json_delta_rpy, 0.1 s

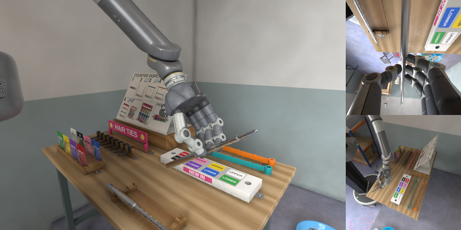R 413 -298 172, -32 -47 -82, 85 -53 -3, 5, tips 0 -15 175, 30 14 178, 0 13 178, -30 13 178. Base. Camera -41 -343 375, 93 26 -25, 26 -96 -1

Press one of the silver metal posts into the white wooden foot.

{"arm": {"position": {"x": 6.5, "y": -10.2, "z": 9.2}, "rotation": {"roll": -3.0, "pitch": 1.9, "yaw": -0.4}, "grip": 0.00}}
